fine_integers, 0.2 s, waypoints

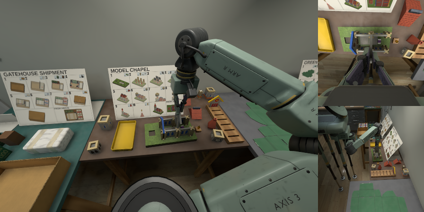R 557 -123 1029, -2 1 -100, 5 -100 -2, 6. Base. Head -5 43. Camera 239 -7 1345, 73 -7 -68, -9 -100 0
55680,-12282,102904,-31257,-787,372,611,0,0,0,-887,7457

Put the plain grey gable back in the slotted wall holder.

55680,-12282,101804,-31261,-792,371,33,-11,-6,1,-887,7457
